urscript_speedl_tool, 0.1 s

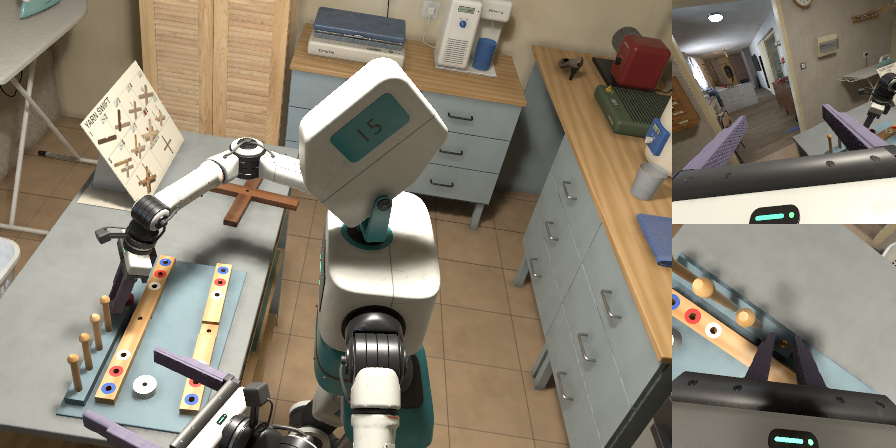R -367 1088 1033, -32 94 -13, -38 -1 92, 30. L -191 745 550, -90 7 44, 44 10 89, 128. Base. Camera 1151, 8 61 79, 99 -13 0

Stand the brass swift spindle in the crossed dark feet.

speedl(in_tool([-0.002, 0.005, 0.007, 0.07, 0.06, -0.07]), a=5) # right
rq_move(254) # right
speedl(in_tool([0.000, 0.000, 0.000, 0.00, 0.00, 0.00]), a=5) # left
rq_move(0) # left
set_base([0.000, 0.000, 0.00])
